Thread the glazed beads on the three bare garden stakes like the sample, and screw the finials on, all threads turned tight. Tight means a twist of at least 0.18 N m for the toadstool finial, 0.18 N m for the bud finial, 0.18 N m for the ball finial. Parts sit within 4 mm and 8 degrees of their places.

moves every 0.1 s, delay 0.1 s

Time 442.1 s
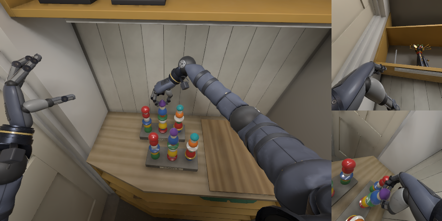C547 R496634379500600500400500499028t512526624i525569625m506569625r490540561l479539555e563595318 L427562328549503587548582470096t515512623i521394624m504394625r487393622l472396602e397625215

Rt508521494r500501497l500501498
hold
Rt510521494m499489496l500501498
R500503501500503500500
R501503501500515500500t511522494r499501499l500501499
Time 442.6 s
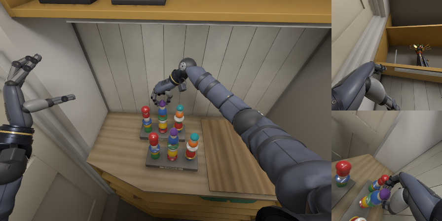C547 R496634379500600500400500508028t511525624i525568625m507569625r490541557l479540552e565596317 L427562328549503587548582470096t515512623i521394624m504394625r487393622l472396602e397625215

R501503502500525500500
R500503502500518500500
R500503500499507500500t514522494m499490497r500502499
hold
R500503500500502500500t516522493
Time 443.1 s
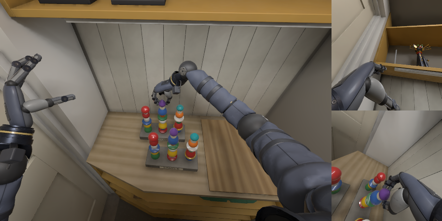C547 R496634379500600500405500532027t509526623i525568625m506568624r490542556l478541551e568599314 L427562328549503587548582470096t515512623i521394624m504394625r487393622l472396602e397625215

hold
Rt518522493
hold
R500503500499508500500i496489497
R500503500499514500500
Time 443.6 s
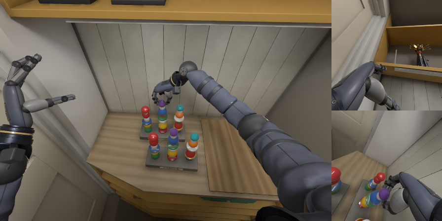C548 R496634379499600501405499532027t509526623i525568625m506568624r490543556l478541551e569599314 L427562328549503587548582470096t515512623i521394624m504394625r487393622l472396602e397625215

R500503499500510500500
hold
hold
R500504500499502499500t512517496i498491498m500494498
Rt504506499i499497499m500498499
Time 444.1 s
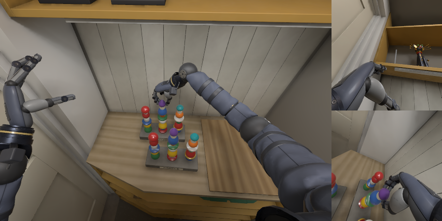C548 R496634379499600501410499543027t511526624i524569625m506567624r490543556l478541551e570600313 L427562328549503587548582470096t515512623i521394624m504394625r487393622l472396602e397625215

R502499503t500499500i500501500m500501500
R506493507t501498500i500502500m500502500
R514484513t501497500i500503500m500503500
R523479514t500495500i500504500m500505500
R534478509t502491500i499508500m500508500r500498504l500499502
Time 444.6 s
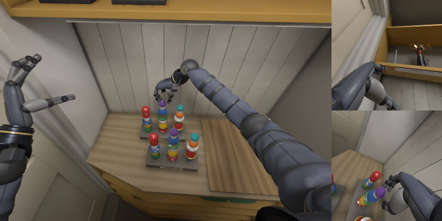C548 R501629383500600500410500544033t511523624i525572625m506570624r490543556l478541551e572596314 L427563328549503587548582470096t515512623i521394624m504394625r487393622l472396602e398625215

R542480503t503492501i499505501m500507501r500499504l501498505
R546483498r500498507l500499504
R546487494t502498500i500501500
R543490492m500501500r500500503l500500502
R538491493t501500500r500500502
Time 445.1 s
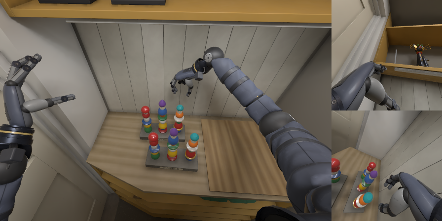C548 R524620383500600500410500544048t514515624i524578625m506578625r490540563l478540556e588593310 L427562328549503587548582470096t515512623i521394624m504394625r487393622l472396602e397625215

R529493495r500500502
R519495497l500500502
R509498499r500500502
hold
Rl501500501
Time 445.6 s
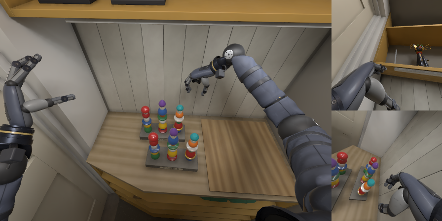C548 R535617381500600500410500544049t515515624i524579625m506579625r490541565l478540558e594592307 L427562328549503587548582470096t515512623i521394624m504394625r487393622l472396602e397625215

hold
hold
hold
hold
hold
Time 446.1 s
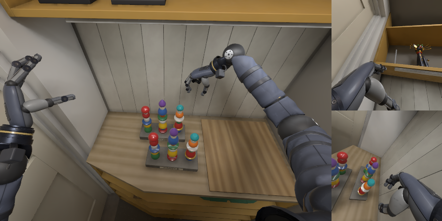C548 R535617381500600500410500544049t515515624i524579625m506579625r490541566l479540559e594592307 L427562328549503587548582470096t515512623i521394624m504394625r487393622l472396602e397625215

hold
hold
hold
hold
hold
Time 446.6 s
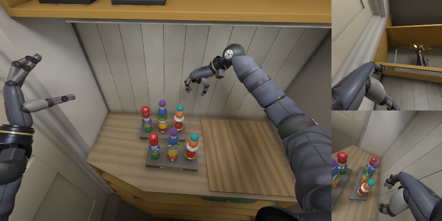C548 R535617381500600500410500544049t515515624i524579625m506579625r490541566l479540559e594592307 L427562328549503587548582470096t515512623i521394624m504394625r487393622l472396602e397625215

done
